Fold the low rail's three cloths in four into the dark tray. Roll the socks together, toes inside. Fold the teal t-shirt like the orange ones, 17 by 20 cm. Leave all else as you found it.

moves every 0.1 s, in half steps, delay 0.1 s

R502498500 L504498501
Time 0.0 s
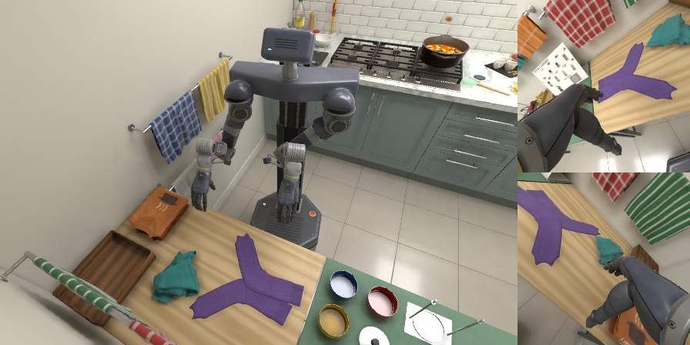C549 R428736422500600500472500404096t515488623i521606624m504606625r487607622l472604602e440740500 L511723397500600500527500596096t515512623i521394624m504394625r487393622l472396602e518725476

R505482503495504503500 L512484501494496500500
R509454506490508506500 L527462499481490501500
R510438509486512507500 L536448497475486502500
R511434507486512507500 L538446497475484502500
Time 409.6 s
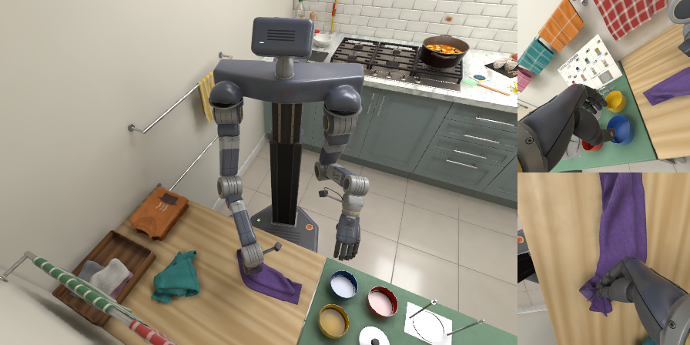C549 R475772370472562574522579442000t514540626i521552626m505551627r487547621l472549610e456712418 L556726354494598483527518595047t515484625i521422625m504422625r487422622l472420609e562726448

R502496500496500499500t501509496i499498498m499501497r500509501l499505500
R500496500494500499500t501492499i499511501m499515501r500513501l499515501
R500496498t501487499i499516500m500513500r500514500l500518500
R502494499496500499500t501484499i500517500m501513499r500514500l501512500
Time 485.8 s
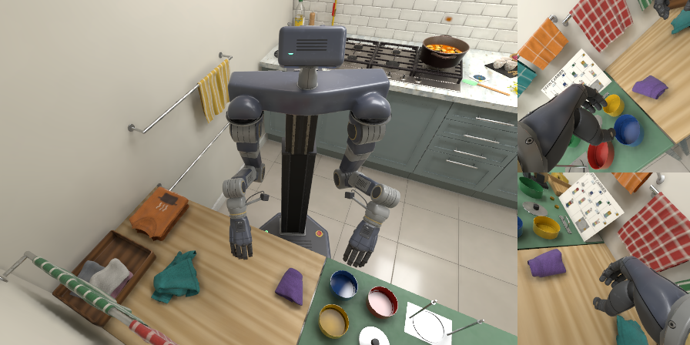C549 R473727357501599488511488401034t515522624i521571625m504571626r488571622l472573610e480725449 L566726349489598486559518579047t515484625i521422625m504422625r487422622l472420609e582726436

R478492513498516500500 L490500508500508500500
L497498503
hold
hold
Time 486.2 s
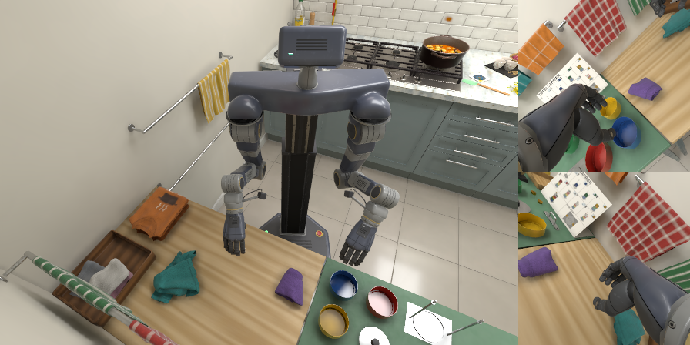C549 R469726359501599486501486401034t515522624i521571625m504571626r488571622l472573610e481724452 L564726350489598487562517576047t515484625i521422625m504422625r487422622l472420609e582726435

R500500502
hold
B501497496
B503488484
B506475468
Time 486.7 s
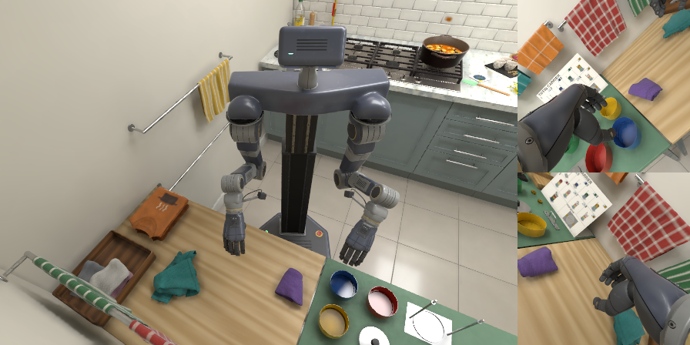C549 R469726360500599486501486401034t515522624i521571625m504571626r488571622l472573610e481724452 L563726350488598487563518576047t515484625i521422625m504422625r487422622l472420609e581726435

B509463454
B511454443
B512448436
B512447434
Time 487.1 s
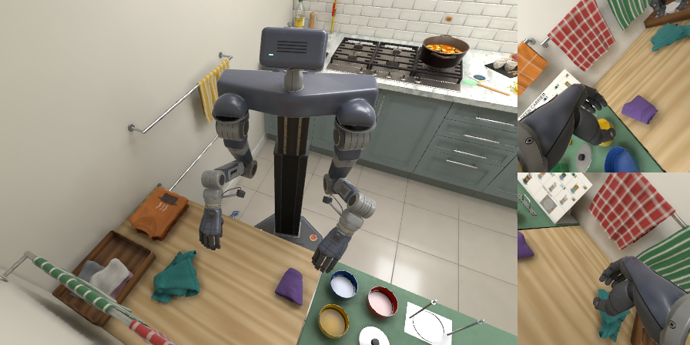C549 R442726366498599486488486402034t515522624i521571625m504571626r488571622l472573610e466724457 L534726344487598488572518567047t515484625i521422625m504422625r487422622l472420609e563726426

B512450437
B510457444
B508466456
B505477470
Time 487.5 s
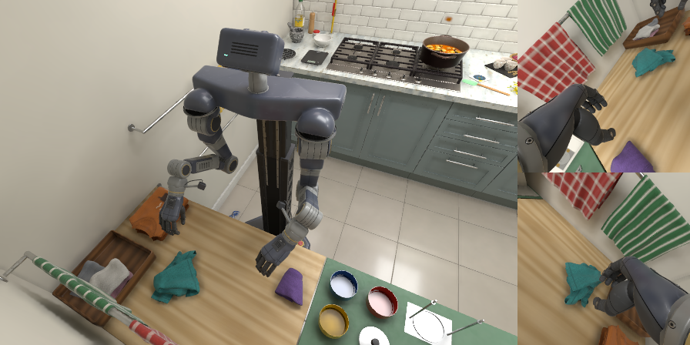C549 R403726383496599487469486406034t515522624i521571625m504571626r488571622l472573610e445724467 L489726344485599491584517552047t515484625i521422625m504422625r487422622l472420609e535726418

B503489486
hold
hold
hold
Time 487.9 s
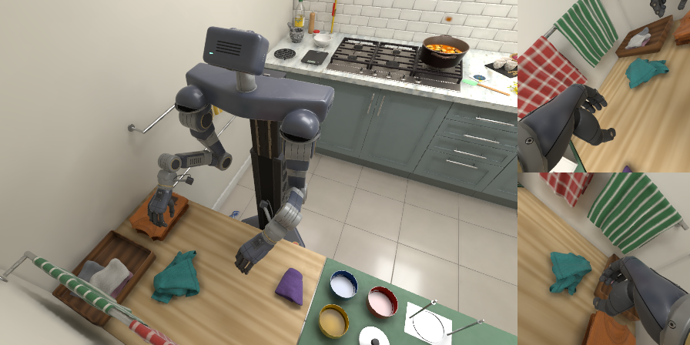C549 R393726390495599487464486408034t515522624i521571625m504571626r488571622l472573610e440724471 L477726345485598492587517547047t515484625i521422625m504422625r487422622l472420609e526726417

hold
hold
hold
hold
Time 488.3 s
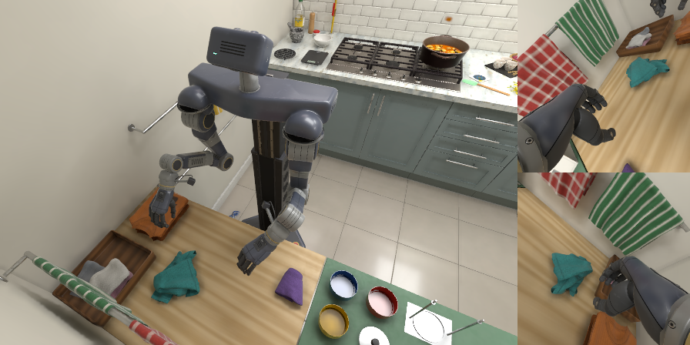C549 R394726389495599487464486408034t515522624i521571625m504571626r488571622l472573610e440724471 L478726345484598492586518547047t515484625i521422625m504422625r487422622l472420609e527726417

hold
R512520495500504500500t500499500i500501500r500501500l501501500
R518544488502510499500
R522552487502512499500
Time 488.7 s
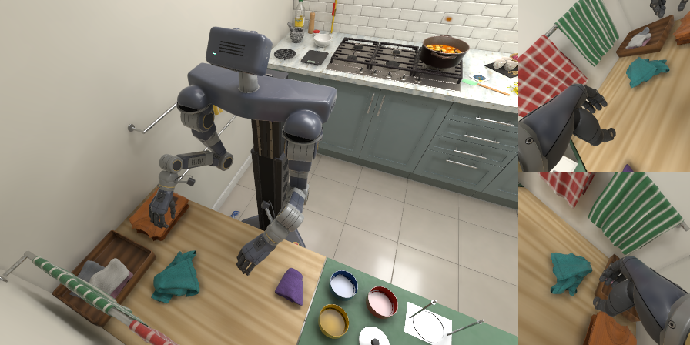C549 R394728388495599487462486408034t515522624i521571625m504571626r488572622l472574610e441724472 L478726345484598492586518547047t515484625i521422625m504422625r487422622l472420609e527726417

R522550487502510499500
R520550487502510499500
R520550485502512500500
R522552487502512500500
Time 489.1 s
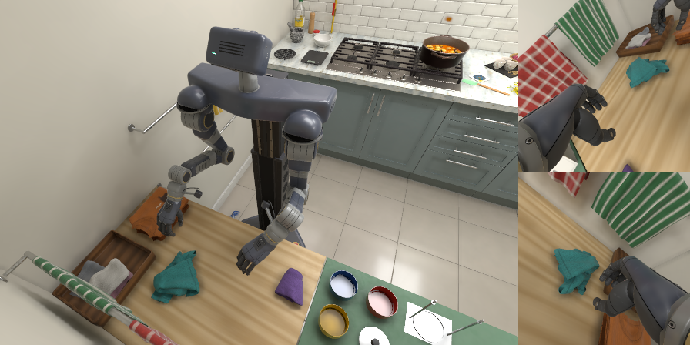C549 R399740385496599490455489412035t515521624i521572625m504571626r488572622l473574610e442722478 L478726345484598492586518547047t515484625i521422625m504422625r487422622l472420609e527726417

R522550487502510499500
R520550487502510499500
R520550487502510499500
R520550487502510499500
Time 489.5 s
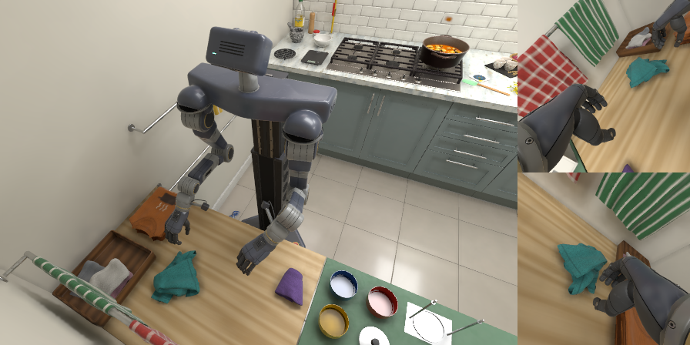C549 R403751382495600493447491416035t515521624i521572625m504571626r488572622l473574610e441722480 L478726345484598492586518547047t515484625i521422625m504422625r487422622l472420609e527726417

R518548488500510500500
R512538493500506500500
R509526498500502500500
R504520499
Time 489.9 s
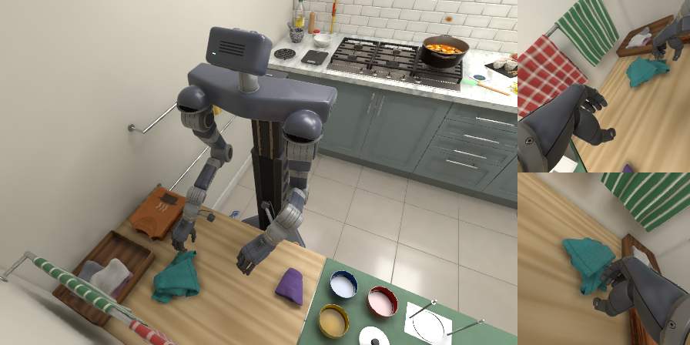C549 R407762379496600494442493419035t515521624i521572625m504571626r488572622l473574610e440722480 L478726345484598492586518547047t515484625i521422625m504422625r487422622l472420609e527726417

R504520499498500501500
R502522499
R502522499
R502516500
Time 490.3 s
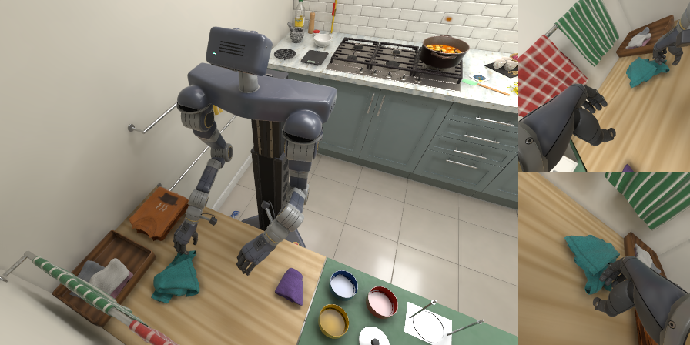C549 R408767378495600493441492419035t515521624i521572625m504571626r488572622l473574610e441722480 L478726345484598492586518547047t515484625i521422625m504422625r487422622l472420609e527726417

R500512500
R500512502
R500512502
R501514502
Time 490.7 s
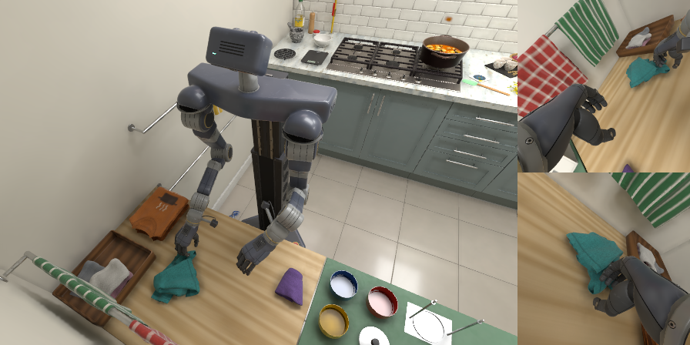C549 R408770378495600493442492419035t515521624i521572625m504571626r488572622l473574610e441722480 L478726345484598492586518547047t515484625i521422625m504422625r487422622l472420609e527726417

R500512500
R500512500
R500512502
hold
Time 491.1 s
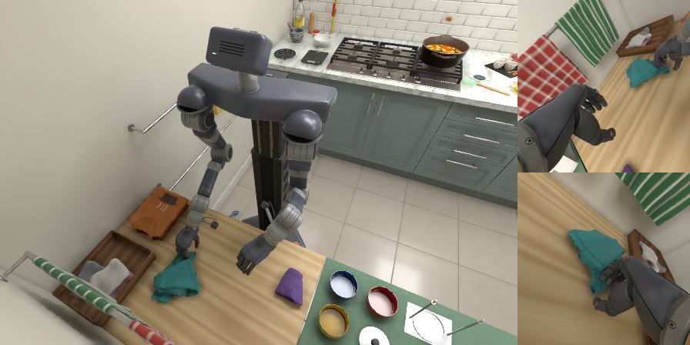C549 R408773378495600493441492419035t515521624i521572625m504571626r488572622l473574610e440722480 L478726345484598492586518547047t515484625i521422625m504422625r487422622l472420609e527726417

hold
hold
hold
R502500500
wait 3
R502500500
R502502500
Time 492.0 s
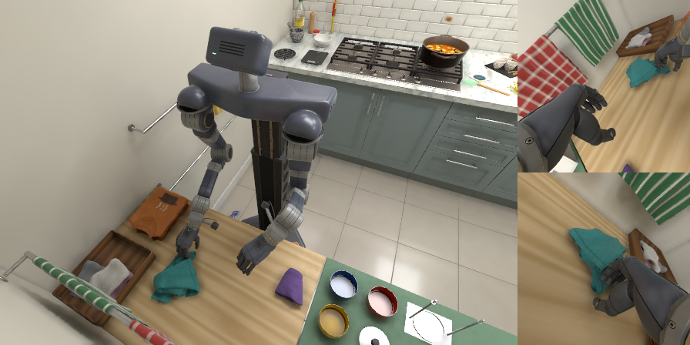C549 R408774378495600493441492419035t515521624i521572625m504571626r488572622l473574610e441722480 L478726345484598492586518547047t515484625i521422625m504422625r487422622l472420609e527726417

R500504500
R500504502
R500504502
R501506502
